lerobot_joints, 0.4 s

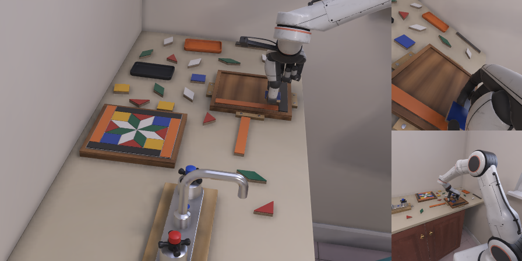R joints -18 29 90 -63 81 87, 670 55 46, -1 1 -100, 25 -97 -1, 21, tips 24 38 155, 24 96 157, 9 64 89, -14 60 80, -31 59 72. Torso joints 495. Base. Camera 395 1387 768, 29 -79 -54, -92 -39 7
{"j1.pos": -17.6, "j2.pos": 29.1, "j3.pos": 90.1, "j4.pos": -62.8, "j5.pos": 81.4, "j6.pos": 86.9, "grip.pos": 15, "thumb_x.pos": 24.0, "thumb_y.pos": 37.6, "thumb_z.pos": 155.3, "index_x.pos": 23.8, "index_y.pos": 95.9, "index_z.pos": 156.8, "middle_x.pos": 9.1, "middle_y.pos": 63.6, "middle_z.pos": 89.1, "ring_x.pos": -14.4, "ring_y.pos": 60.4, "ring_z.pos": 79.7, "little_x.pos": -31.2, "little_y.pos": 59.3, "little_z.pos": 72.3, "t1.pos": 494.5, "forward.pos": 0.0, "left.pos": 0.0, "turn_left.pos": 0.0}

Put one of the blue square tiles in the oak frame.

{"j1.pos": -16.0, "j2.pos": 30.0, "j3.pos": 90.9, "j4.pos": -63.1, "j5.pos": 78.4, "j6.pos": 88.2, "grip.pos": 4, "thumb_x.pos": 24.8, "thumb_y.pos": 52.3, "thumb_z.pos": 150.0, "index_x.pos": 25.9, "index_y.pos": 82.7, "index_z.pos": 151.6, "middle_x.pos": 9.1, "middle_y.pos": 63.7, "middle_z.pos": 89.1, "ring_x.pos": -14.7, "ring_y.pos": 60.7, "ring_z.pos": 79.5, "little_x.pos": -30.4, "little_y.pos": 58.7, "little_z.pos": 72.9, "t1.pos": 494.6, "forward.pos": 0.0, "left.pos": 0.0, "turn_left.pos": 0.0}
